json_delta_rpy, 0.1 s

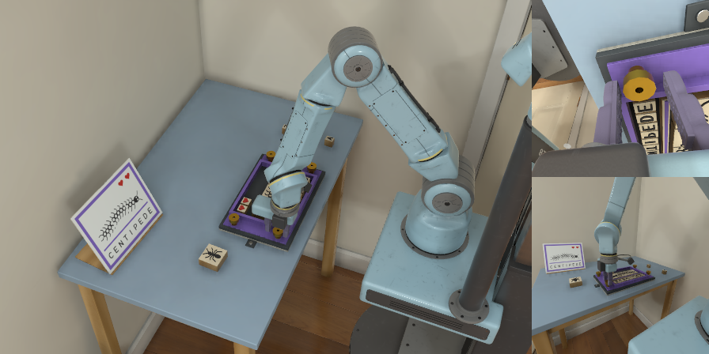R 403 151 52, 1 0 -100, 100 1 1, 36. Base. Camera 34 1140 1331, 27 -64 -72, -92 -39 0

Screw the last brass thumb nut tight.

{"arm": {"position": {"x": 1.0, "y": -3.5, "z": -0.2}, "rotation": {"roll": 0.0, "pitch": 0.1, "yaw": 11.7}}}
